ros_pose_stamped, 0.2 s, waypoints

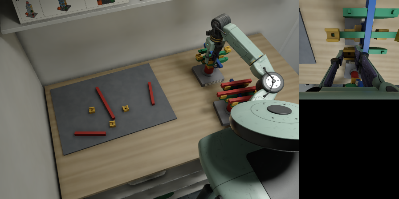R 757 -197 206, 1 0 -100, 2 -100 0, 29. Base. Camera -94 456 1250, 55 -20 -81, -32 -95 1
pose: {position: {x: 0.7573, y: -0.1966, z: 0.2061}, orientation: {x: -1.000, y: -0.009, z: -0.003, w: 0.001}}
gripper: {position: 0.0290}
base: {forward: 0.0000, left: 0.0000, turn_left: 0.000}

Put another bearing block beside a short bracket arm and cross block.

pose: {position: {x: 0.7574, y: -0.1966, z: 0.2041}, orientation: {x: -1.000, y: -0.009, z: -0.003, w: 0.001}}
gripper: {position: 0.0007}
base: {forward: 0.0000, left: 0.0003, turn_left: 0.000}
